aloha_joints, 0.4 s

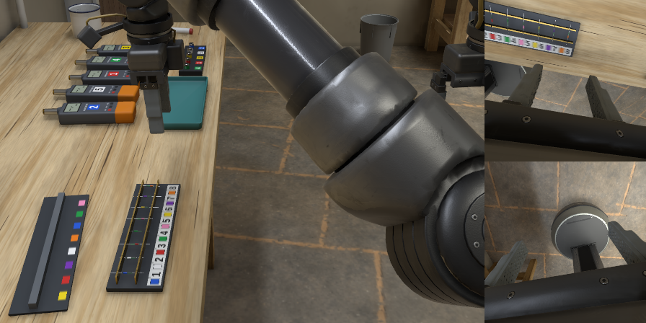R joints 141 -13 -130 97 -30 44 -154, 455 45 1004, 0 0 -100, 0 -100 0, 110. L joints -42 142 21 79 -62 44 21, 547 501 1006, 0 -4 -100, 99 -16 0, 60. Torso joints 636. Camera -256 475 1397, 85 -11 -51, -12 -99 0
[-0.726, 2.481, 0.370, 1.386, -1.079, 0.764, 0.363, 0.55, 2.469, -0.223, -2.273, 1.698, -0.526, 0.760, -2.693, 1.00, 0.636]

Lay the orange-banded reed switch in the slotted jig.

done
